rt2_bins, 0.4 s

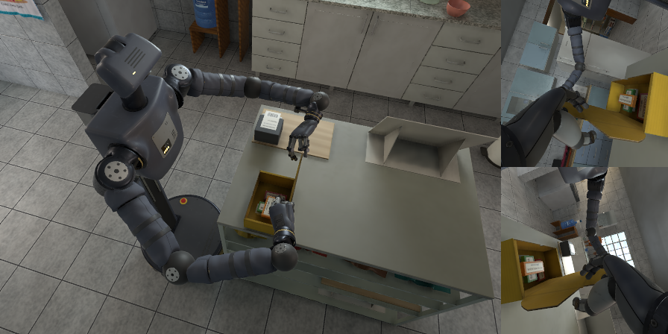R 587 -116 1102, 27 61 -74, -62 70 35, 45, tips 15 17 125, 24 77 126, 6 77 125, -10 40 66, -22 39 60. L 587 133 1100, 26 -62 -74, 63 69 -36, 46, tips 15 -16 124, 23 -77 125, 6 -78 125, -10 -40 66, -21 -39 60. Base. Camera 586 -565 2002, -15 54 -83, 96 28 1

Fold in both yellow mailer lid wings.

0 131 128 103 127 128 117 133 128 128 128 128 128 128 128 128 128 128 128 128 128 128 128 131 128 104 128 128 139 132 128 128 128 128 128 128 128 128 128 128 128 128 128 128 128 128 128 128
